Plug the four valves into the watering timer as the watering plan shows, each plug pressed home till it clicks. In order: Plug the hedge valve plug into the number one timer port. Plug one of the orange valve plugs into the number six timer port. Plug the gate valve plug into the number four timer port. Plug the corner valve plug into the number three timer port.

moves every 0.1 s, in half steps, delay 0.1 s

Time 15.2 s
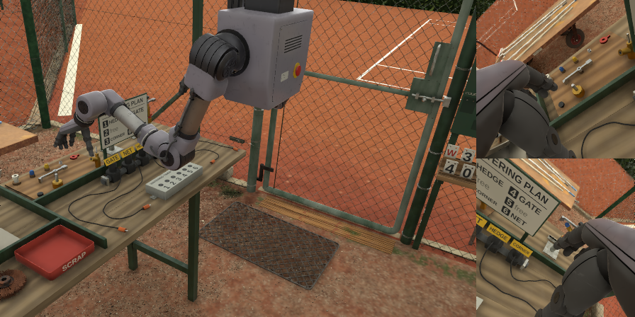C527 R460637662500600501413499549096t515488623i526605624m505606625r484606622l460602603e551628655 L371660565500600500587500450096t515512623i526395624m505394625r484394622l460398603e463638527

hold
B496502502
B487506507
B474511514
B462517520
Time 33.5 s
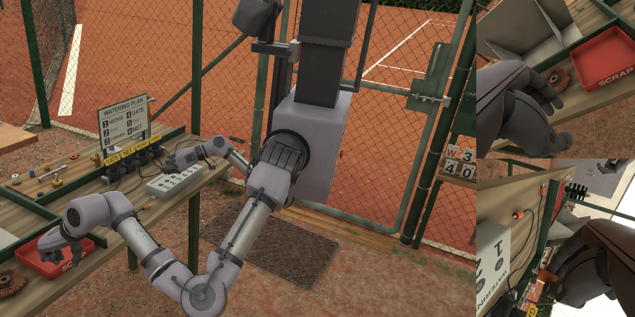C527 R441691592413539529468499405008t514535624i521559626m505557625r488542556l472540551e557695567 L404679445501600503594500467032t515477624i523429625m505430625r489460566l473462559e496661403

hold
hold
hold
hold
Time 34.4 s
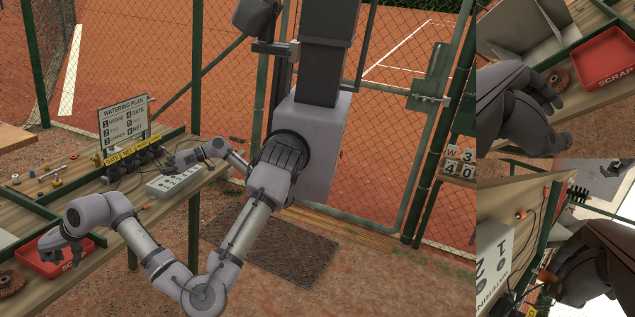C527 R441691592412537529469500405008t514535624i521559626m505557625r488542556l472540551e557695566 L404679445501600503594500467032t515477624i523429625m505430625r489460566l473462559e496661403

R486528505501500528500
R490536504502500534500
R494534504502500534500
R498536502502502534500
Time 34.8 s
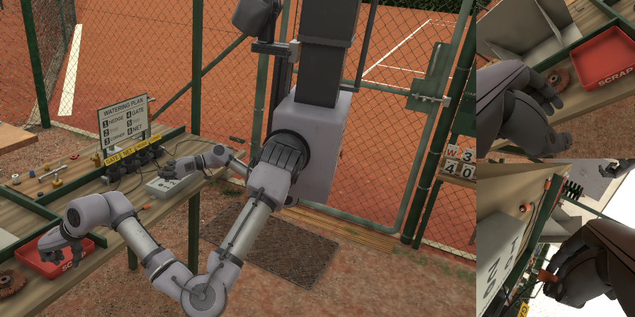C527 R438696593407520529469495405008t514535624i521559626m505557625r488542556l472540551e562695569 L404679445501600503594500467032t515477624i523429625m505430625r489460566l473462559e496661403

R500536502501502532500 L500500500
R502530502501502522500
R502522504
R502518502
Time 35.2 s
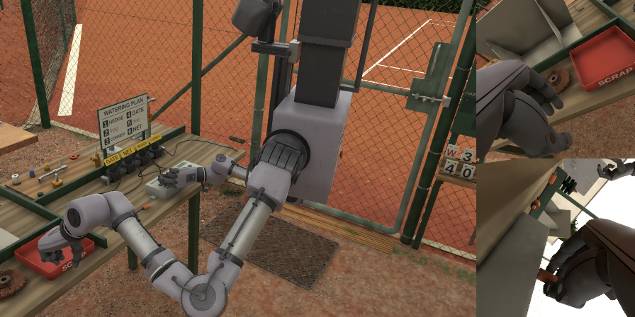C527 R438702593405502531469490406008t514535624i521559626m505557625r488542556l472540551e568695574 L404679445501600503594500467032t515477624i523429625m505430625r489460566l473462559e496661403

R502516500500498498500
hold
hold
R502506500
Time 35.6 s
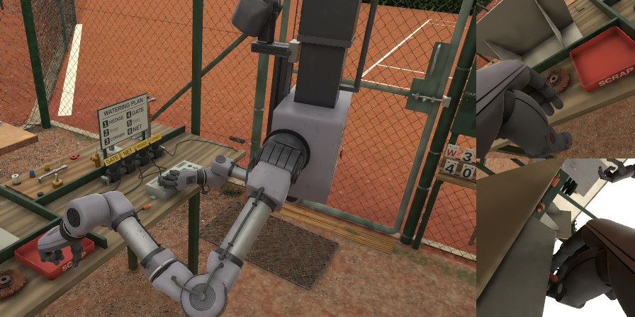C527 R438704593405502531469490405008t515535624i522559626m505557625r488542556l472540551e568695575 L404679445501600503594500467032t515477624i523429625m505430625r489460566l473462559e496661403

hold
Rt503524491i499486495m500489495r500501500l500501500
R504512500t504528488i499484494m500488493
R504516502500500498500
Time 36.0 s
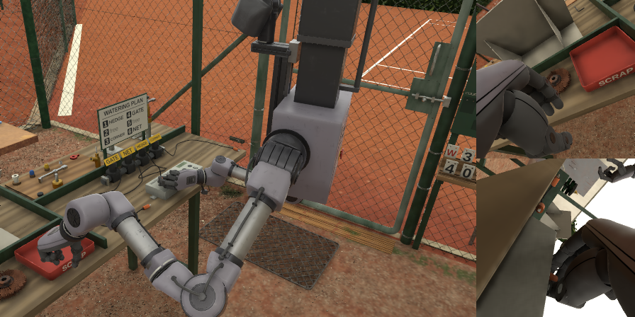C527 R438704593405502530470490405007t514536624i522559626m505557625r488542556l472540551e568695575 L404679445501600503594500467032t515477624i523429625m505430625r489460566l473462559e496661403

R506520502500500496500t504528488m500487493
R508522502
R508526502
R508526504
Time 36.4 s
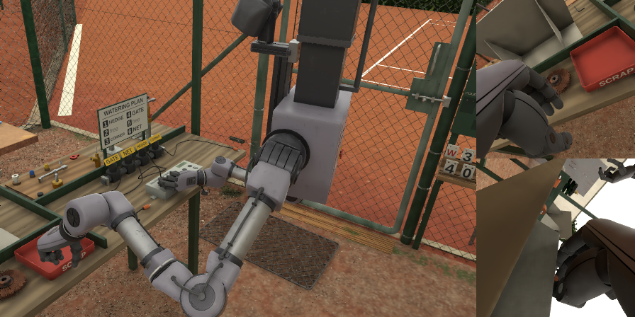C527 R439706593405502530470490405007t514537624i522560626m505558625r488543556l472540551e568695576 L404679445501600503594500467032t515477624i523429625m505430625r489460566l473462559e496661403

R508522504
R510520504502500494500
hold
hold
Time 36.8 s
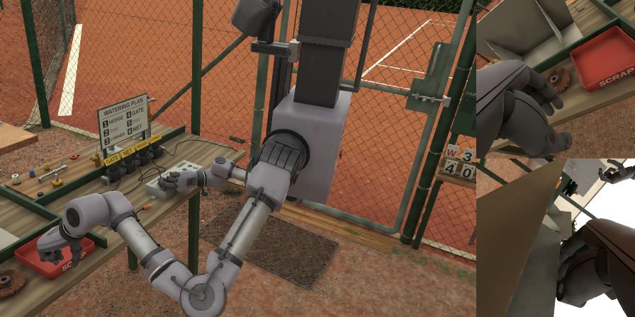C527 R439706593405502530470490405007t513538624i522560626m505559625r488543556l472540551e568695576 L404679445501600503594500467032t515477624i523429625m505430625r489460566l473462559e496661403

hold
R504512502500502498500
R502504500t504517493i499489496m500491496r500499502l500499502
R500500500t503500499i500501499m500503499r500499505l501498505
R500498498502500500500t502487500i501509499m500511500r500497507l500499506
